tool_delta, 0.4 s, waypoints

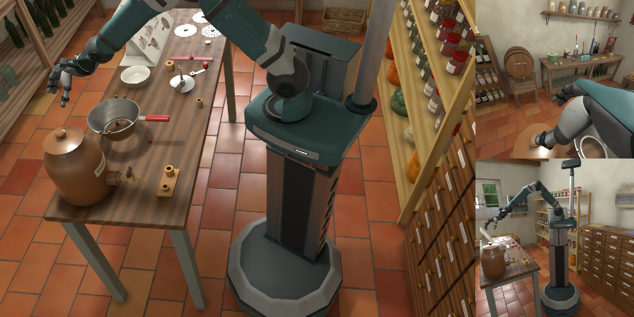R -593 773 952, -48 78 -41, -65 0 76, 72, tips 15 3 124, 21 91 125, 4 90 125. Base. Camera 1186, -4 75 66, 100 5 0

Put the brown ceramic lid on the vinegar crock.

R501500497500500500501t500499500i500500500m500500500 B500500500
